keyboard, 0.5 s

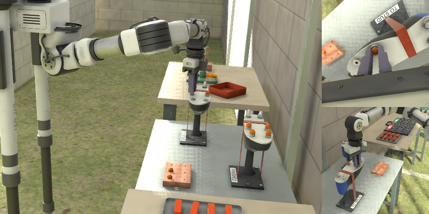R 141 477 1620, 0 100 0, 43 0 91, 13. Base. Camera 1390, 2 32 95, 100 -5 0

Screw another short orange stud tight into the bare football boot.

> d1 w1 e55 z10
